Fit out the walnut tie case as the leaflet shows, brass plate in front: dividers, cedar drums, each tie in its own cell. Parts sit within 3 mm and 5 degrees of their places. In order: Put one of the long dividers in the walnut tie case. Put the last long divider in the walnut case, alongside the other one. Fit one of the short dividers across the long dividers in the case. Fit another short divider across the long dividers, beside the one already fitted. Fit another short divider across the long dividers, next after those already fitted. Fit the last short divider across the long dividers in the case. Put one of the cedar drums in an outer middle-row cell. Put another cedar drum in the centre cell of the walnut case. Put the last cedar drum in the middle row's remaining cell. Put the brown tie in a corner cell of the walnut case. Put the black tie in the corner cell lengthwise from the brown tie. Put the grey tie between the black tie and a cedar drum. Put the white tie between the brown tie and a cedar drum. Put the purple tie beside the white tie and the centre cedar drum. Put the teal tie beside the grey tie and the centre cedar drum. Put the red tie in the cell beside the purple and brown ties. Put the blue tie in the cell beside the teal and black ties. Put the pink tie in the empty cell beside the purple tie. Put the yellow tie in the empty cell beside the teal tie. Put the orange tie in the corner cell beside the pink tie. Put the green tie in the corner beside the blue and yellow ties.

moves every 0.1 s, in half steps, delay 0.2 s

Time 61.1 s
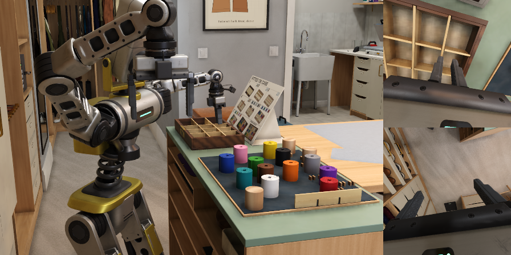C514 R485555495500600500597500523110e424534513 L536625762511599502522500402018e460583747

L543500394499500492500e527504503
L543500394499500492500
L542498395499500492500
L542502395500500494500
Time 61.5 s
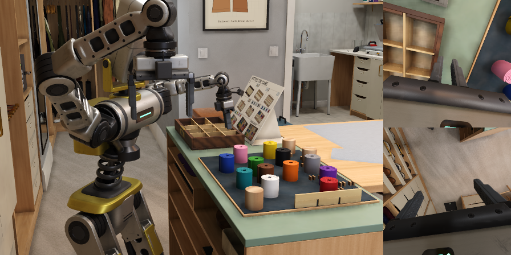C514 R486555495500600500597500523110e424534513 L545625739517599504522500402018e466584748

L543500397501502493500
L543500397501502493500
L540498397501500493500e577498491
L540498397501500493500
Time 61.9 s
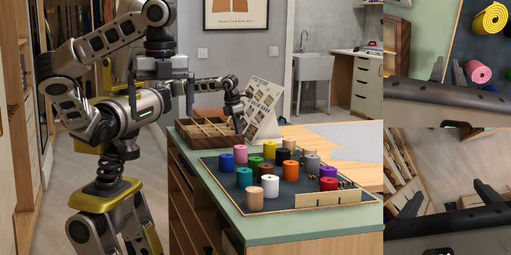C514 R485555495500600500597500523110e424534513 L554625717522598504521500402018e479582748

L540498397501500493500
L543500397501500493500
L543500397501500493500
L543498397501500493500
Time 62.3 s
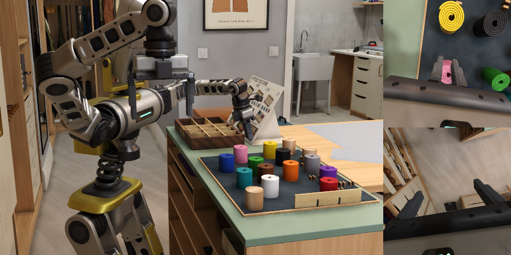C514 R485555495500600500597500523110e424534513 L563625695527596506521500402018e498581743

L540498397499500492500
L540498397501500490500
L542498398502500491500e583488430
L540500397501500493500
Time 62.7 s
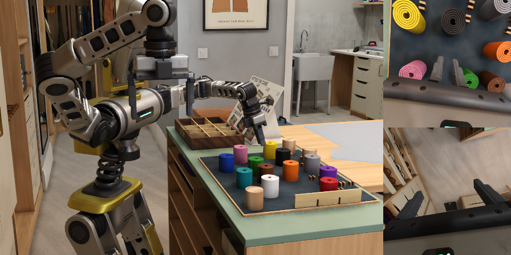C514 R485555495500600500597500523110e424534513 L572624673532594506521499402018e518579732

L542498395501500493500
L540500397501500493500
L542498398502502491500
L542498398502502491500
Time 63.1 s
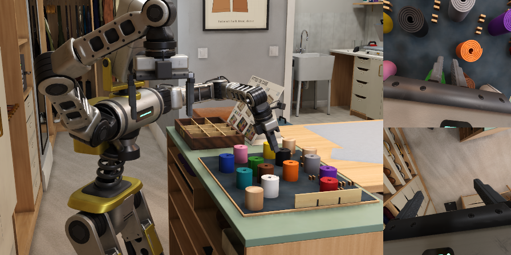C514 R485555495500600500597500523110e424534513 L581624650537593508521500402018e534578714

L542498395499500492500
L542498395499500492500e532490400
L543498397501502493500
L542496398502500491500
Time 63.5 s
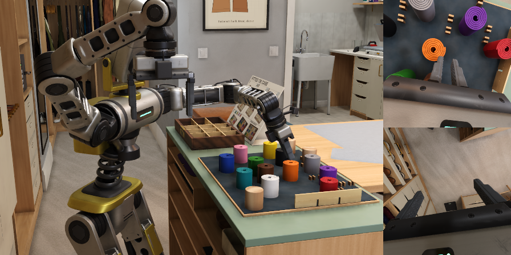C514 R485555495500600500597500523110e424534513 L589624628542590509521500402018e544577692

L542498398501500490500
L542500398501502490500
L543500400501502493500
L543498397501500493500
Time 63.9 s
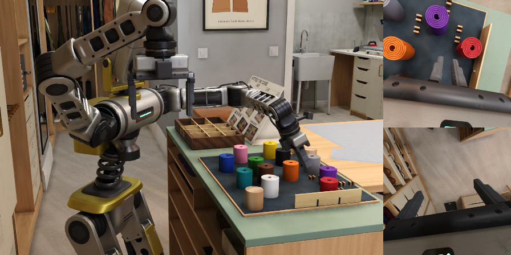C514 R485555495500600500597500523110e424534513 L598624606547588510521500402018e546576668

L538498411501500493500
L528502432501502493500
L519502461500502494500
L510502485
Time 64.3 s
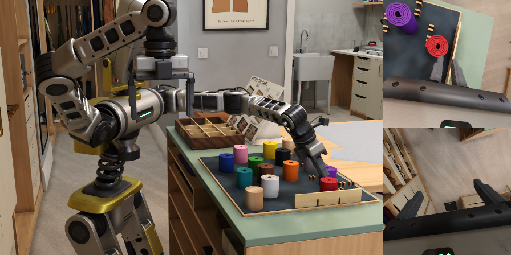C514 R485555495500600500597500523110e424534513 L606624587550586511521500402018e539578643

L506500500
hold
hold
L501522501
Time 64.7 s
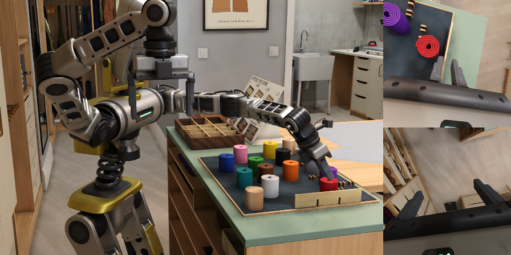C514 R485555495500600500597500523110e424534513 L607624585551585510520499402018e538578639

L501546501
L501564501501500499500
L501566501
L500558500
